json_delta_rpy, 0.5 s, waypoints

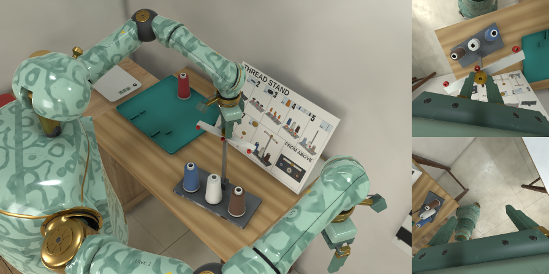R 531 -355 426, -1 0 -100, 0 -100 0, 110. L 496 124 293, 1 0 -100, 2 100 0, 26. Base. Camera 168 -725 1236, 20 65 -73, 96 -29 0

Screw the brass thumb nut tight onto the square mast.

{"right": {"position": {"x": -0.4, "y": 0.2, "z": 0.2}}, "left": {"position": {"x": -0.8, "y": 0.1, "z": -1.6}, "rotation": {"roll": 0.2, "pitch": 0.6, "yaw": -60.7}, "grip": 0.18}, "base": {"forward": 0.0, "left": 0.1, "turn_left": 0.0}}
